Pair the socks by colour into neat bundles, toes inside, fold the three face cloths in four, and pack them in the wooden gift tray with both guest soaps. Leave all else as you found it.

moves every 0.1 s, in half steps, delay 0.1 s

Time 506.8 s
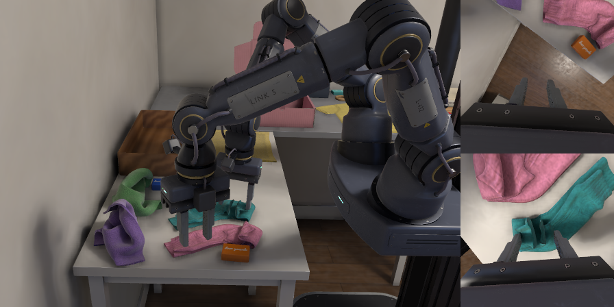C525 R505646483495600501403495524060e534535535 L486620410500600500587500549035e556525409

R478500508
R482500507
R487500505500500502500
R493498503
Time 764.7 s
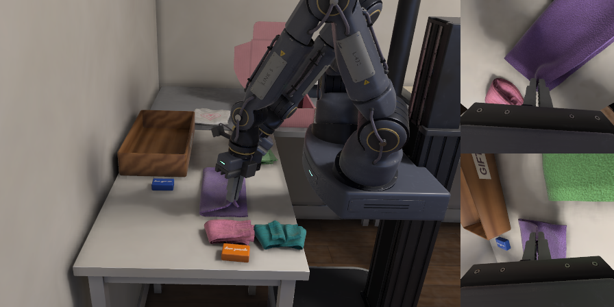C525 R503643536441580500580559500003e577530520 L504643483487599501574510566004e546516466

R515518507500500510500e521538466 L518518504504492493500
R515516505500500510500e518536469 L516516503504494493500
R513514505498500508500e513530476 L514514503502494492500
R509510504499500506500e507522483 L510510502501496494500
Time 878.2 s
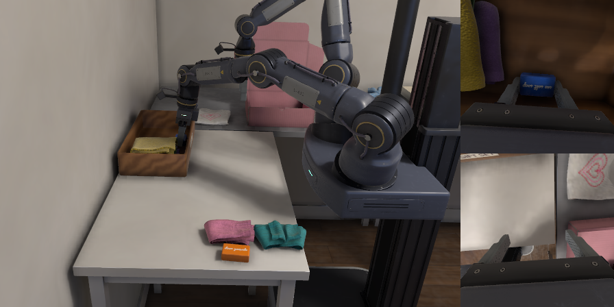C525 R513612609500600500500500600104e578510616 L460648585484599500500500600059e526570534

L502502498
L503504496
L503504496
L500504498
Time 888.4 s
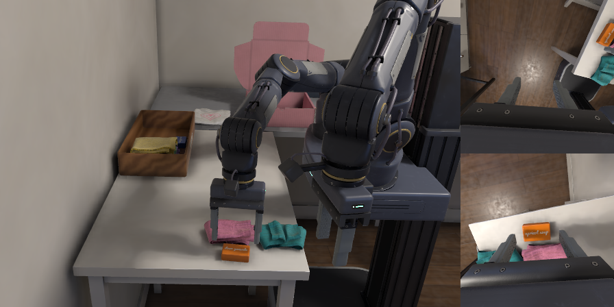C525 R505641439499599487401501510080e532573520 L541608390500600500482500598059e576510448

R502532502
R502518500
R502508502
hold
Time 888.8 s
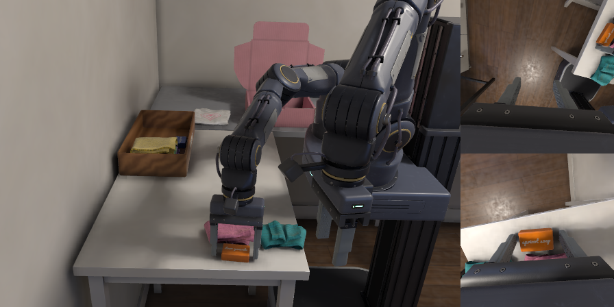C525 R505651438499599487401500510080e532577519 L541608390500600500482499598059e576510448

hold
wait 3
L501498504
R503498505 L501498506
hold
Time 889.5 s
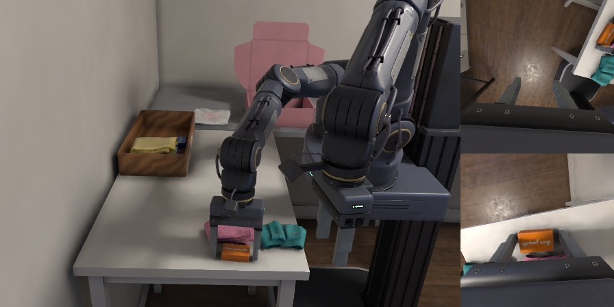C525 R505651438499599487401500510080e532578519 L541608390500600500482499598059e576510448

R501498504
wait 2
R504498503500500500497
hold
R504498501
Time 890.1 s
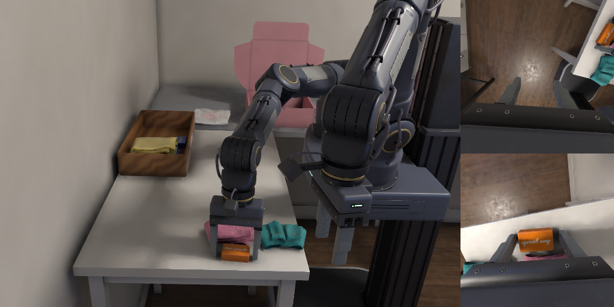C525 R505651439499599487401500510080e531577519 L541608391500600500482499598059e577510449

R504498501498500500497
hold
R504496503500500500497
R504498503
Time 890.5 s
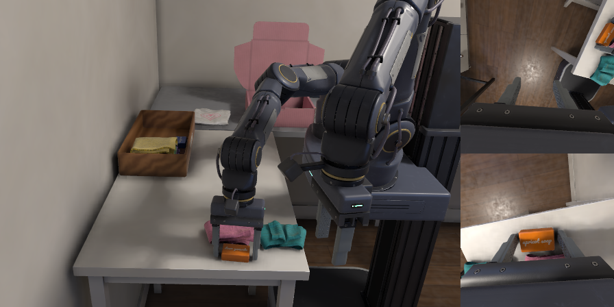C525 R505651439499599486401500510074e531577520 L541608391500600500482499598059e577510449

R502498502500500500497
hold
R502498502500500502497
hold
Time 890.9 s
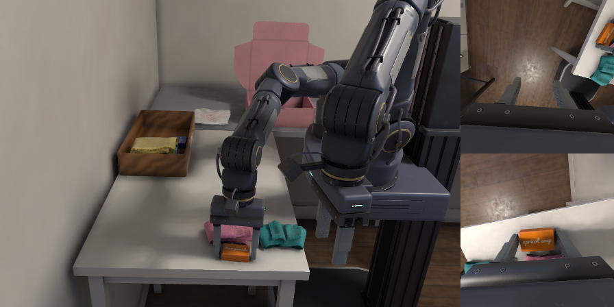C525 R505651439499599486401500510068e531577519 L541608391500600500482499598059e577510449

R502498502500500500497
R502498502
R502498502500500500497
hold
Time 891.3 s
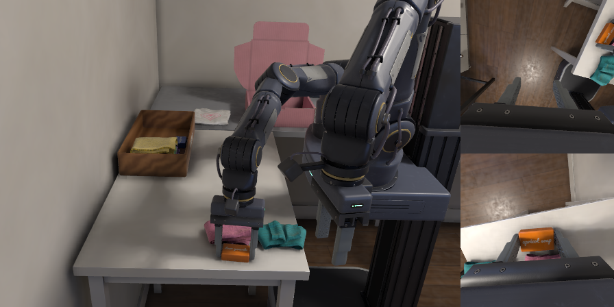C525 R505651439499599487401500510062e531577519 L541608391500600500482499598059e577510449

R502498502500500500497
hold
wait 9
R504492503
R504484503
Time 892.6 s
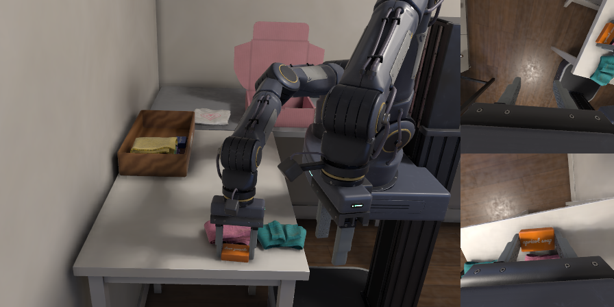C525 R505651439499599487401500510059e531577519 L541608391500600500482499598059e577510449

R502470502
R502458502498500500500
R501442506498502502500
R499434516500504500500
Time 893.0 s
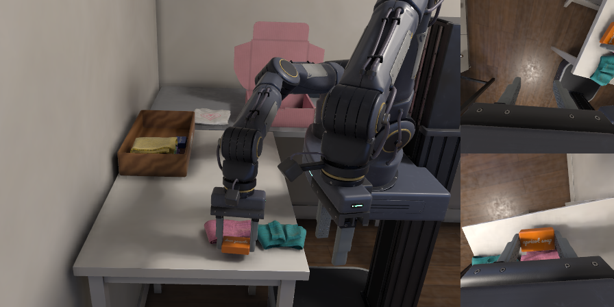C525 R505645439499599486401500510059e531573520 L541608391500600500482499598059e577510449

R493428535500508500500e478452538
R489434553500512500500
R487442567500516500500
R485454573500518500500
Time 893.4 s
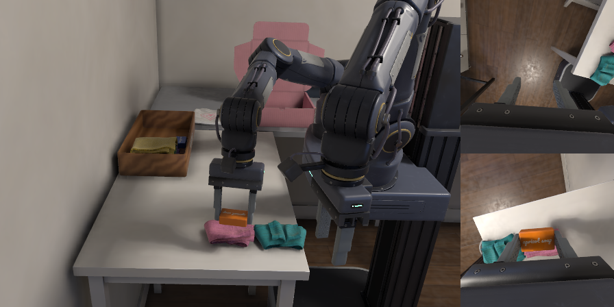C525 R503631447497599486401500517059e527563528 L541608391500600501482499598059e577510449

R484462580500520500500
R483466584500522500500
R481470586500522498500
R483474584500520498500
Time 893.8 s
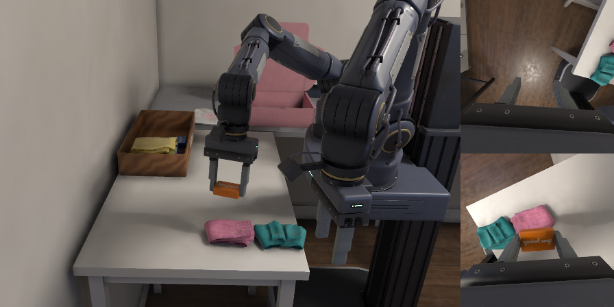C525 R500623463495599486405500531059e522550544 L541608391500600501482499598059e577510449

R483478584500520500500
R483478584500520500500e494468570
R480480588500522500500e496472573
R480482588500522500500
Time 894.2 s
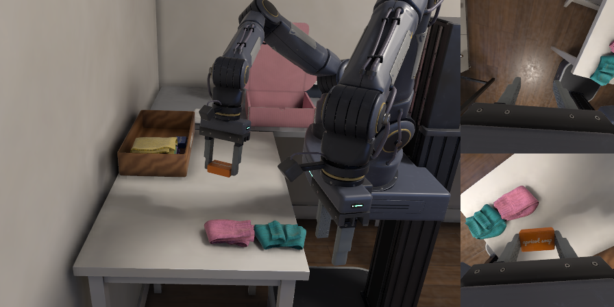C525 R496619480494599487411500545059e520541559 L541608391500600501482499598059e577510448

R481486586502522500500
R481488586502520498500
R480490588500520498500
R480492588500520500500
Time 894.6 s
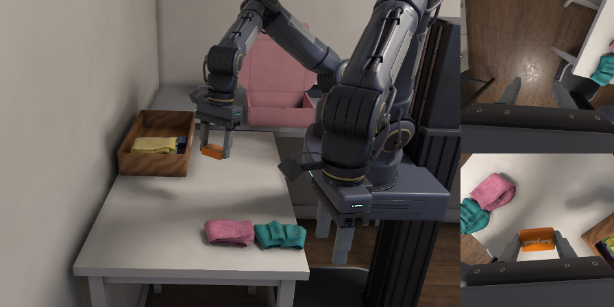C525 R491617498492599488419500558059e521535574 L541608391500600501482499598059e577510448

R480496588500522500500
R480498588500522500500e514486560
R480498588500522500500e514490560
R479498585500520500500
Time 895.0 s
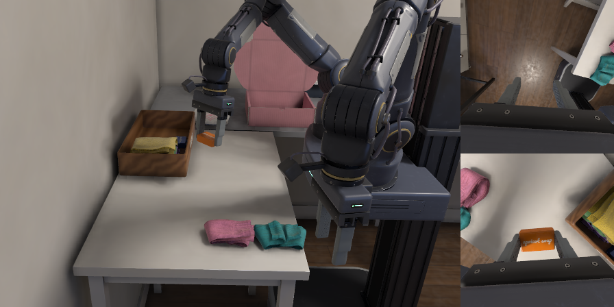C525 R487616516490599490429500570059e525531587 L541608391500600501482499598059e577510448

R478498587500520500500
R478498589500522500500
R478498587502522500500
R479500585502522500500
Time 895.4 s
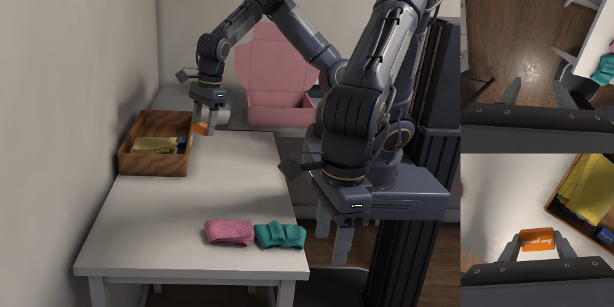C525 R482616534489599491441501581059e529528598 L541608391500600501482499598059e576510448

R479500585500522500500
R478500589500522500500
R478498587500522500500e518500540
R476498587500522500500
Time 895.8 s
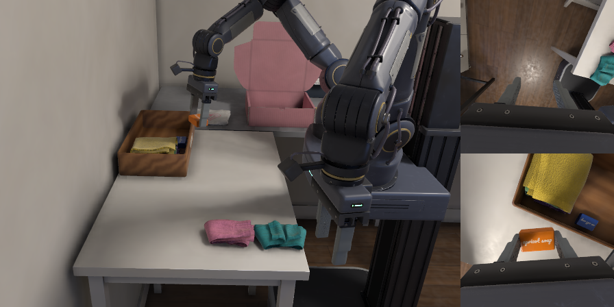C525 R477616552488599493454500589059e534527606 L541608391500600500482499598059e576510448

R477498585500522500500
R476498587500522500500
R476498587500522500500
R476500587500522500500
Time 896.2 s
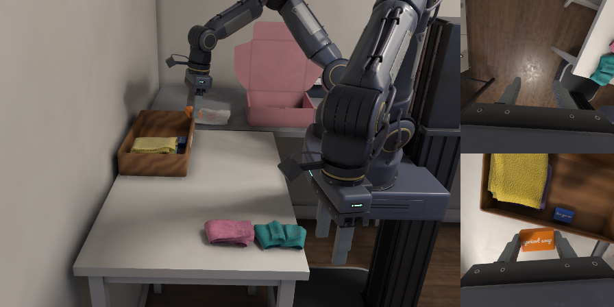C525 R471616570487599495469501595059e538527613 L541608391500600500482499598059e576510448

R476506587502522500500
R475510585502520500500
R473520582500520500500
R474526578500520500500
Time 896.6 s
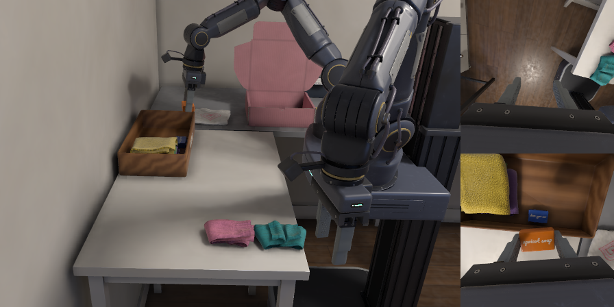C525 R466618588486599498484500599059e540528618 L541608391500600500482499598059e576510448

R477536575500520500500e487528524
R480546569500518502500e485532525
R489564553500512502500
R497574534502508500500
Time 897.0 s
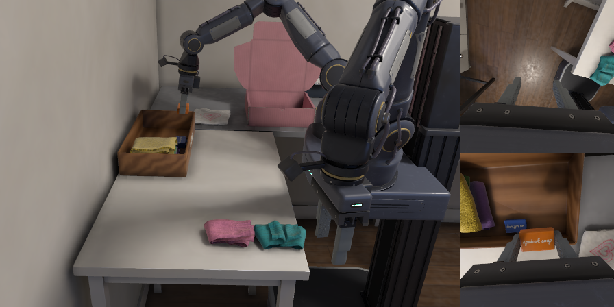C525 R461627603486599499497501600059e537533622 L541608391500600500482500598059e576510448

R501576516
R501570506
R502558502
R502546500
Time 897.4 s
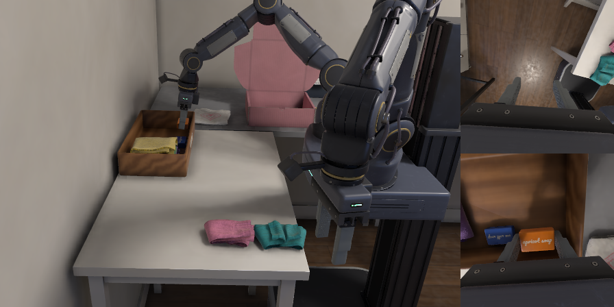C525 R460642606486599500500500600059e532540624 L541608391500600500482500598059e576510448

R502530500
R502518500
R502508500
hold
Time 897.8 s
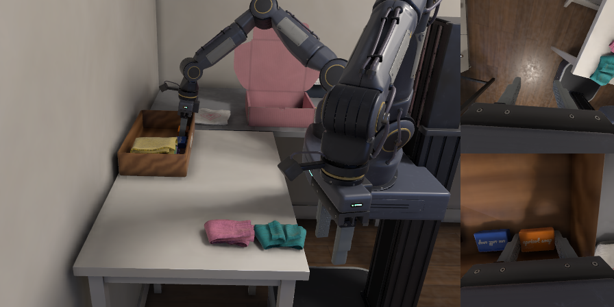C525 R460648606486599500500500600059e529544624 L541608391500600500482500598059e576510448

hold
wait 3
R500498498
hold
hold
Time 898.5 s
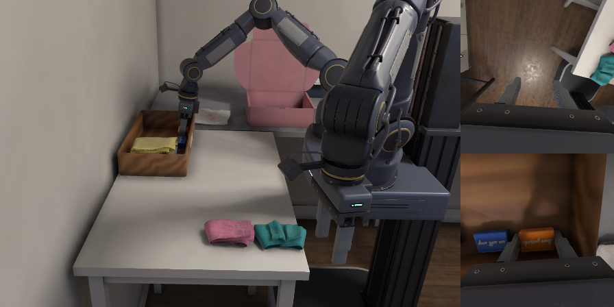C525 R460649606486599500499500600059e529544624 L541608391500600500482500598059e576510448

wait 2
R502500500
R502502500498500502500
R502504500
R504504501
hold
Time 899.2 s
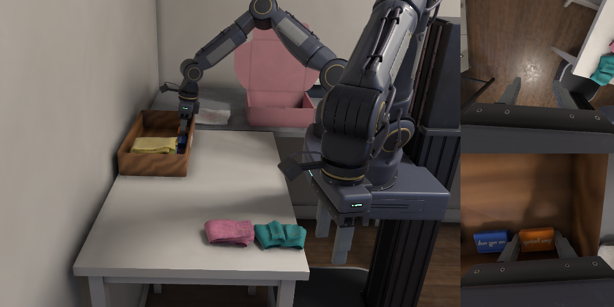C525 R460649606486599499500501600059e529544624 L541608391500600500482500598059e576510448

R504502501
R502504500
R502504500
R502498500
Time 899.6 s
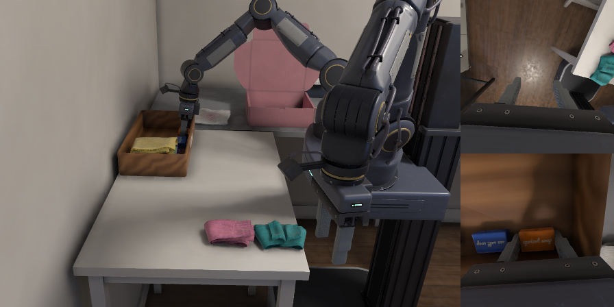C525 R461650606486599499499501600060e529544624 L541608391500600500482500598059e576510448

hold
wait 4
R500498500500500500505
hold
hold
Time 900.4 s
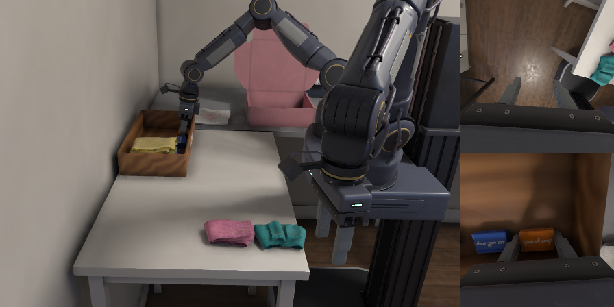C525 R460650606486599499500501600059e529544624 L541608391500600500482500598059e576510448

hold
R502500502500500500505
hold
hold
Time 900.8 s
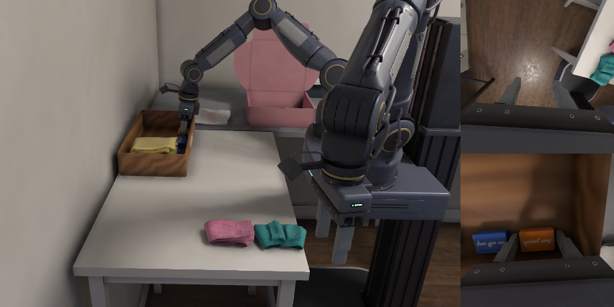C525 R460650606486599499499501600069e529544624 L541608391500600500482500598059e576510448

R502498500
R502496500
R502488500
R502478498
R502460498
R502446500502502500500
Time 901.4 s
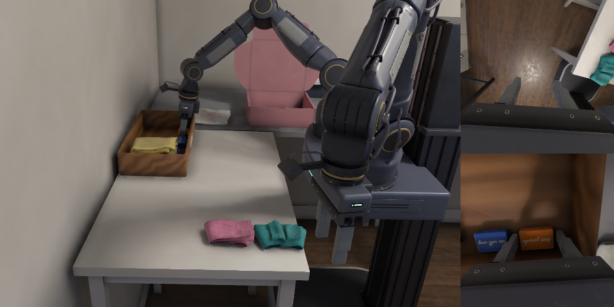C525 R460648606486599499500501600069e529543624 L541608391500600500482500598059e576510448

R502436500
R503436496
R505436493
R508442489
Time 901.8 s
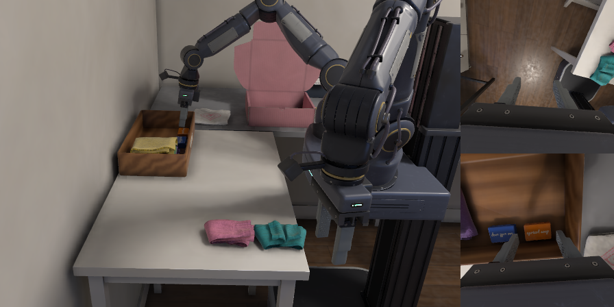C525 R461636605486599500500500600069e534537623 L541608391500600500482500598059e576510448

R508456491
R505474495
R503488496
hold
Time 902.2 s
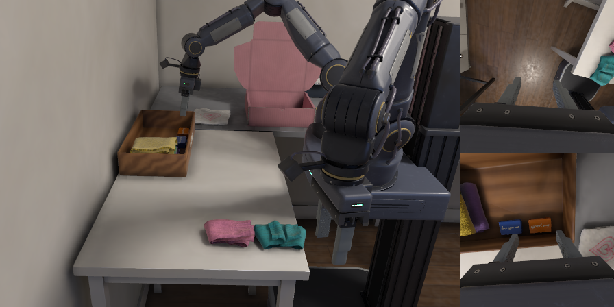C525 R462627604486599500500500600069e537532622 L541608391500600500482500598059e576510448

hold
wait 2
R503496496
R504494489
R507488477500500498500
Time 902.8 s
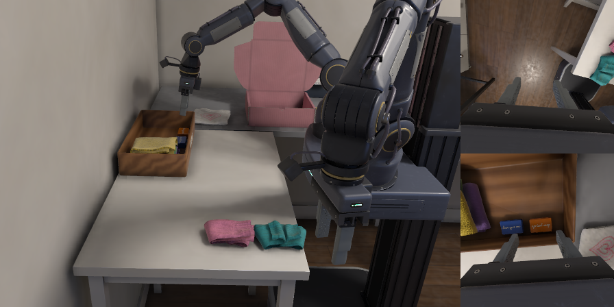C525 R462626603486599500500500600069e537532621 L541608391500600500482500598059e576510448

R511482467500500498504
R513474454498498498500
R516470440498498498507
R518468430e500488480
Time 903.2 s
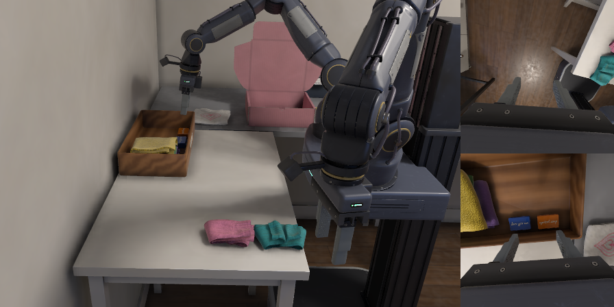C525 R463623596487599500500500600069e538530619 L541608391500600500482500598059e576510448

R519468424500500498510
R522474421501500496500
R522482419499500496503
R522490419
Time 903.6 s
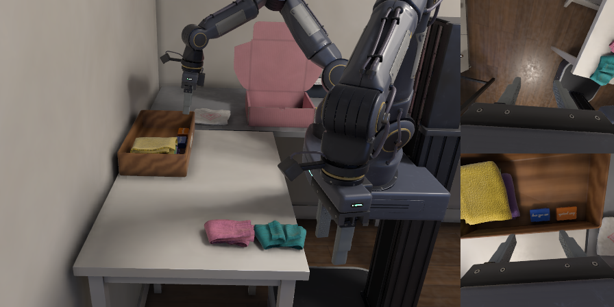C525 R467617581489599500500500600079e538527613 L541608391500600500482500598059e577510448

R522496419500500498503
R523498417500500498500
R523500417498500498503
R525500417
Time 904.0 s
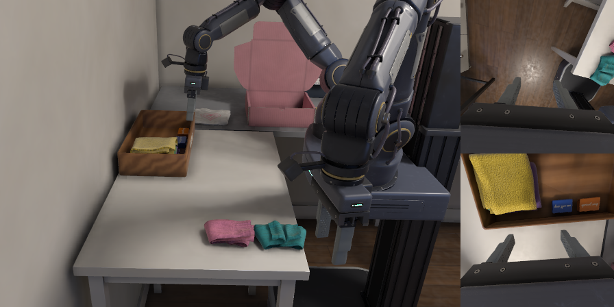C525 R472616563491600500500500600085e535526606 L541608391500600500482500598059e577510448

R524500419500502498503e479504463
R522500419
R523502417
R525502417498500500500
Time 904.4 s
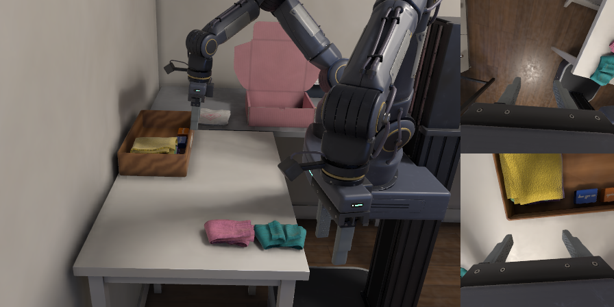C525 R476616546492600501501500600091e531526597 L541608391500600500482500598059e576509448

R525502417498502500505
R524502419498502498500
R525502417
R524502419
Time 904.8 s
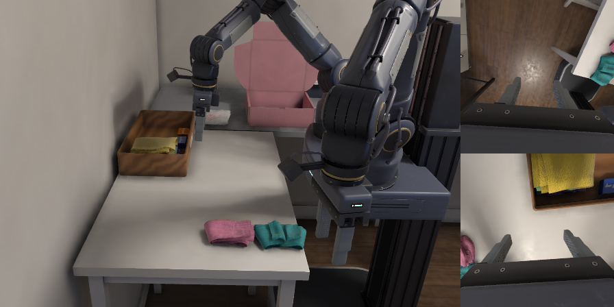C525 R481617528493600500502500600096e528527586 L541608391500600500482500598059e576509448

R525504417498502498503
R524504419e487522444
R524504419e489522443
R526504420500500498500e492522437
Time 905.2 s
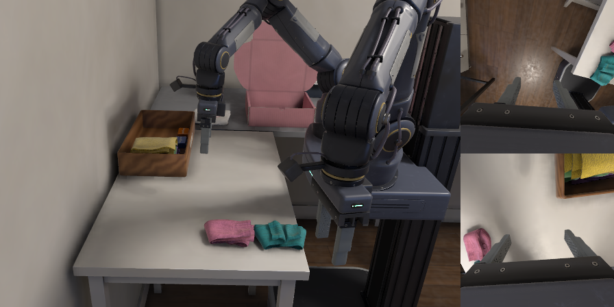C525 R486618511495600500503500600099e525530574 L541608391500600500482499598059e576510448

R527506418500502498500e495522434
R526510420498502498500
R524512421498500498503
R526516422498500498500
